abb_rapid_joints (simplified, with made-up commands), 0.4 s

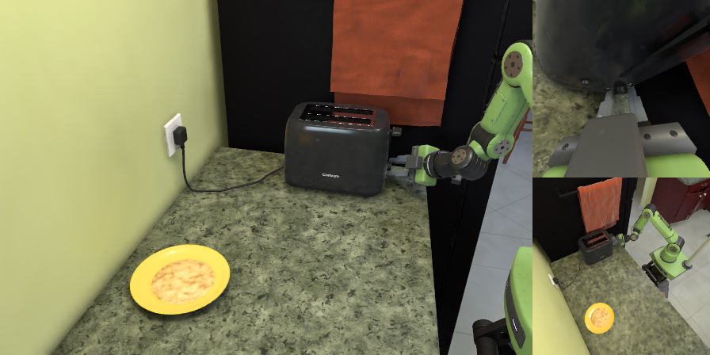R joints 65 53 5 124 -33 -51 -101, 371 -388 38, 71 -54 -45, 0 -64 77, 26. Torso joints 251. Camera 382 752 678, 25 -82 -52, -96 -28 -3
MoveAbsJ [64.9,52.7,5.1,124.0,-32.6,-51.4,-101.4], v10, fine, tool0;
g_MoveTo 26.4;
Set_torso [251.2];

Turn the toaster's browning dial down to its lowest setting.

MoveAbsJ [64.7,51.7,4.9,123.7,-31.4,-48.9,-98.3], v10, fine, tool0;
g_MoveTo 33.6;
